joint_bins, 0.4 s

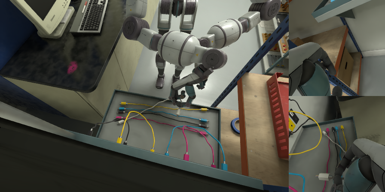R joints 53 4 -61 83 -2 -113 173, 727 52 902, 69 5 -72, -24 -92 -30, 0, tips 26 47 134, 28 64 136, 9 56 78. L joints 17 39 -53 115 -9 -84 89, 456 175 704, 1 -1 -100, -88 -48 -1, 17, tips 24 -32 133, 26 -84 135, 9 -54 93. Torso joints 555. Base. Camera 1015 -30 1539, -45 -14 -88, -15 99 -7

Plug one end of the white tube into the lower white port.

116 111 147 133 85 136 104 0 129 131 126 129 126 126 128 128 128 128 128 128 128 128 128 128 37 128 128 128 128 128 128 128 128 128 127 128 128 128
